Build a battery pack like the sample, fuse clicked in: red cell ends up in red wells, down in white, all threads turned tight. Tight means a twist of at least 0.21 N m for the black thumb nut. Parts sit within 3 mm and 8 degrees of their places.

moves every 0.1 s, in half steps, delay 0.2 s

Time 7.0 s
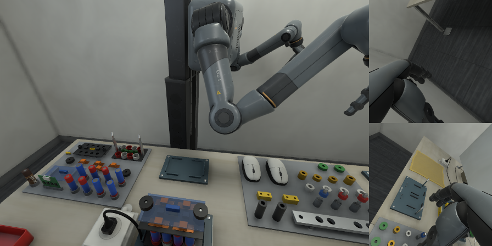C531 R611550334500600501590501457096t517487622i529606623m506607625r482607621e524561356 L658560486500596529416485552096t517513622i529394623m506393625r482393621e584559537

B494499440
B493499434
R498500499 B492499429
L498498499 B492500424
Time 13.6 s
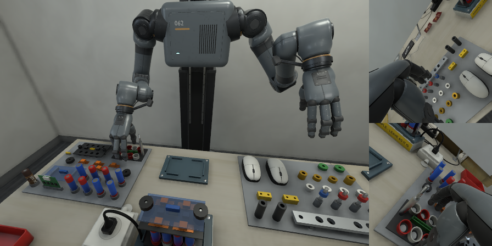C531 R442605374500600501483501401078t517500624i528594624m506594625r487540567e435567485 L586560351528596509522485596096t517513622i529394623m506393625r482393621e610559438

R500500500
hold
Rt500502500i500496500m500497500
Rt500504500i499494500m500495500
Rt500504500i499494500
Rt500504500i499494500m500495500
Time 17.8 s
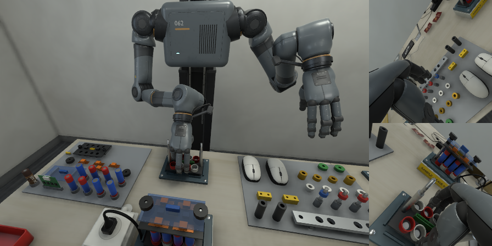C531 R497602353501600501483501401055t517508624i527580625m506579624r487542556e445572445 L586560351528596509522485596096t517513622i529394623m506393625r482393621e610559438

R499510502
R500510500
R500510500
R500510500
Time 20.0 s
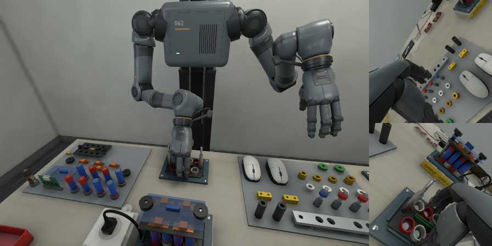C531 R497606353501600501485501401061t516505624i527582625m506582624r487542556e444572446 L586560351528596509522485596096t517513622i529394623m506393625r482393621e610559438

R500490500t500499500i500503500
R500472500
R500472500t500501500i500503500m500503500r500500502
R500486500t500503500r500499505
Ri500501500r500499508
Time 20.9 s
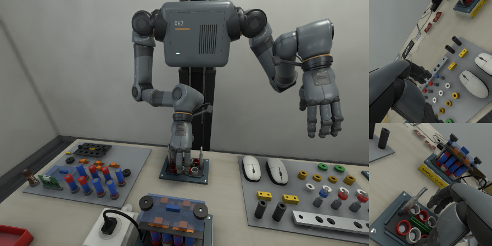C531 R497601353501600501485501401063t516507624i527586625m506586624r487540564e445572445 L586560351528596509522485596096t517513622i529394623m506393625r482393621e610559438

R498424499t500511500i499488500m500488500e482488461
R494408499t500511500i499488500m500488500e490488459
R468418495t500510500i499488500m500488500e496492476
R433446490t500510500i500495500m500495500e487498502
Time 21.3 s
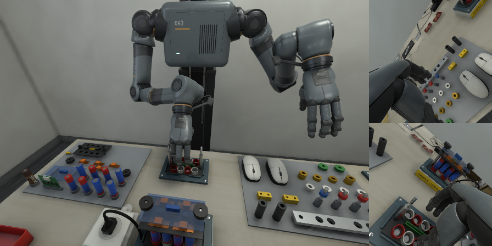C531 R497589353501600501485501401041t516517624i526574625m506574624r487541567e443570439 L586560351528596509522485596096t517513622i529394623m506393625r482393621e610559438

R408476486t500510500i499494500m500495500
R399498486500502500500t501502499
R397508485t501508497i499492498m500493498r500500498
R397512485t501500500i500499500m500499500r500499500
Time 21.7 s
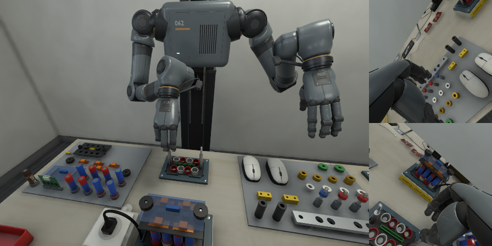C531 R481579350501600501485501401021t516528624i525566625m506565625r487541567e437570441 L586560351527596509522485596096t517513622i529394623m506393625r482393621e610559438

R399512486t501508499i500497499m500497499r500500499
R399514486t499497501i500502501m500502501r500500501
R397512485t500501500i500499500m500499500
R399512486t499498501i500502501m500501501e459484517
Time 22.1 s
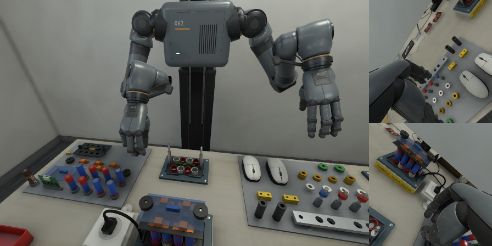C531 R459582347501600501485501401013t518532623i525561624m506562624r487540566e428568447 L586560351527596509522485596096t517513622i529394623m506393625r482393621e610559438

R399512486i500501500
R399512486499502502500
R399512486m500501500
R397512485
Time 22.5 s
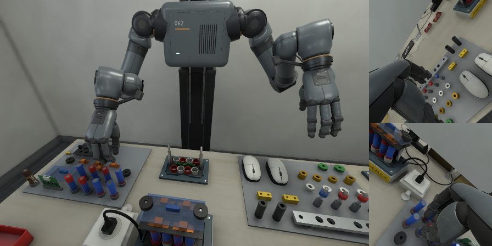C531 R437585343501600501484501401015t517531623i525563625m506562625r487540567e420564450 L586560351527596509522485596096t517513622i529394623m506393625r482393621e610559438

R398512483
R400512484
R403510486
R409510487
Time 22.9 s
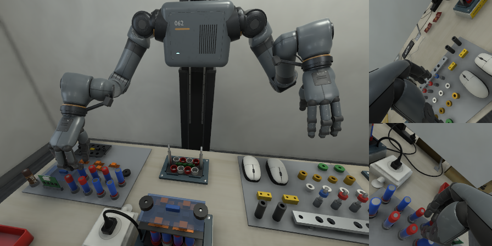C531 R414588339500600501484501401016t517531624i525563624m506563625r487540567e414560449 L586560351527596509522485596096t517513622i529394623m506393625r482393621e610559438

R423508488
R440506492
R464504494
hold
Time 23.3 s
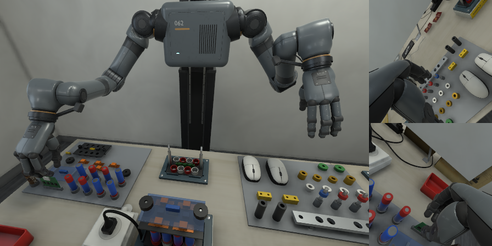C531 R396590336500600501484501401016t517531624i525563624m506563625r487540567e409556447 L586560351528596509522485596096t517513622i529394623m506393625r482393621e610559438

hold
R502500501500502500500
hold
R500504500
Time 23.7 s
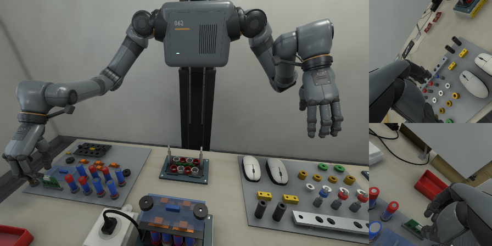C531 R393591336500600501484501401016t517531624i525563624m506563625r487540567e409556446 L586560351528596509522485596096t517513622i529394623m506393625r482393621e610559438

R500518500
R500534500
R500536500498500499500
R500526500
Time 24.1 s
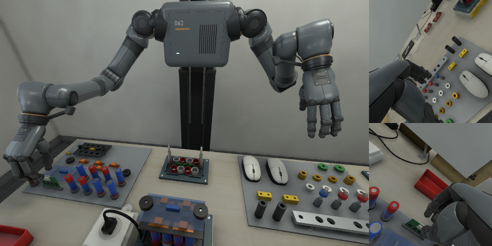C531 R393593336500600501483501401016t517531624i525563624m506563625r487540567e410557446 L586560351528596509522485596096t517513622i529394623m506393625r482393621e610559438

R500514500
R500504500
hold
hold
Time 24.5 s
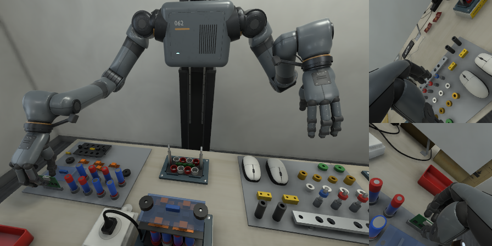C531 R392598336501600500483500401016t517531624i525563624m506563625r487540567e411558447 L586560351528596509522485596096t517513622i529394623m506393625r482393621e610559438

Rt500504500i500497500m500497500
Rt500505500i500496500m500495500
Rt500505500i500496500m500495500
Rt500505500i500495500m500495500
Rt500505500i500495500m500495500
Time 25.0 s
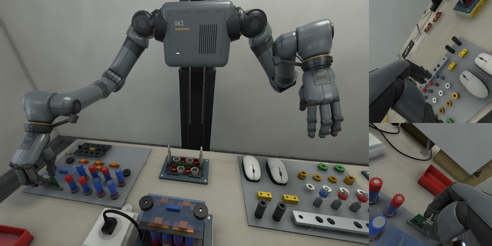C531 R393598336501600500483500401008t517535624i525559625m506559625r487540567e411558447 L586560351528596509522485596096t517513622i529394623m506393625r482393621e610559438

Rt500503500i500495500m500495500
Rt501504498i500498499m500498498
Rt502512496i500496498m500496497r500500498
Rt502519493i500493497m500493496r500500497
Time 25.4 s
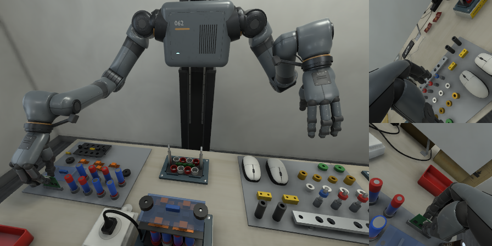C531 R393598336501600500483500401004t516536624i524556625m506556625r487540567e411558447 L586560351528596509522485596096t517513622i529394623m506393625r482393621e610559438

Rt502519493i499492497m500492496
Ri499491497m500491496r500500497
Rr500500497
hold
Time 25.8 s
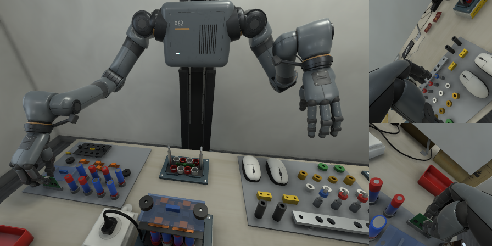C531 R393598336501600500483500401002t516538623i524557625m506557624r487540564e411558447 L586560351528596509522485596096t517513622i529394623m506393625r482393621e610559438

Rr500500497
hold
R500494500
R500474500r500501497
R504450500
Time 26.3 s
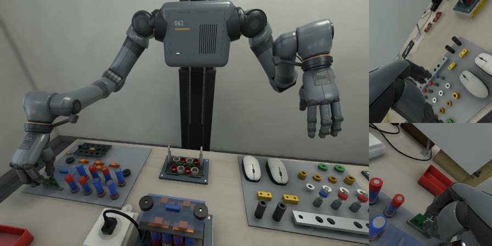C531 R393598336501600500483500401002t516538623i524557625m506556624r487541560e411558447 L586560351528596509522485596096t517513622i529394623m506393625r482393621e610559438

R520428502
R541420506
R574434512i499491496r500501499
R604456518
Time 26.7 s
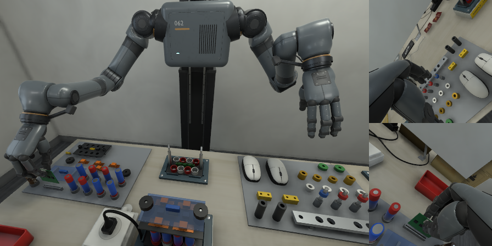C531 R395586336501600500483500401002t517538623i524557625m506556624r487542557e409556447 L586560351528596509522485596096t517513622i529394623m506393625r482393621e610559438

R619472520
R621480519
R621484519
R621484519
